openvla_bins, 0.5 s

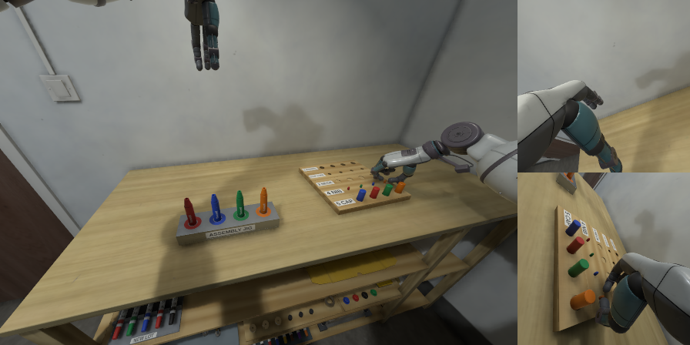R 513 31 706, 3 68 73, -91 -28 30, 5, tips 24 38 133, 27 74 135, 9 54 93. L -136 -298 469, 0 86 52, 41 47 -78, 119, tips 22 14 152, 30 -130 154, 6 -130 154. Base. Camera 1263, 0 -86 -52

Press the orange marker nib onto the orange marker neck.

128 133 131 128 128 128 0 128 130 127 128 125 128 128 128 128 128 128 128 128 128 128 255 128 128 128 128 128 128 128 128 128 128 128 128
